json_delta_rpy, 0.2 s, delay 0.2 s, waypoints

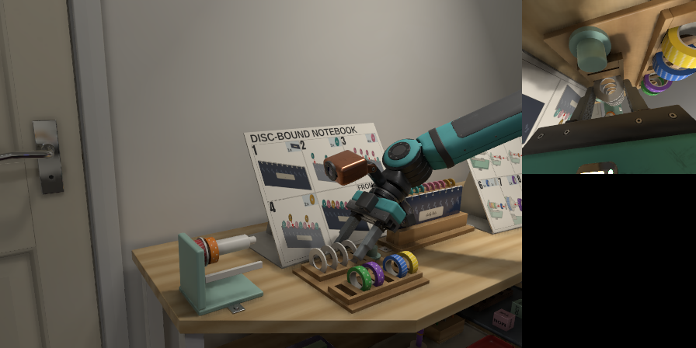R 611 479 43, 7 69 -72, -99 10 0, 50. Base. Camera 116 1070 371, 78 -58 -22, -59 -81 0

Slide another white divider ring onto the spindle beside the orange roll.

{"arm": {"position": {"x": 0.3, "y": 0.2, "z": 10.1}, "rotation": {"roll": 0.5, "pitch": -0.1, "yaw": 0.3}, "grip": 0.44}, "base": {"forward": 0.1, "left": -0.1, "turn_left": 0.0}}
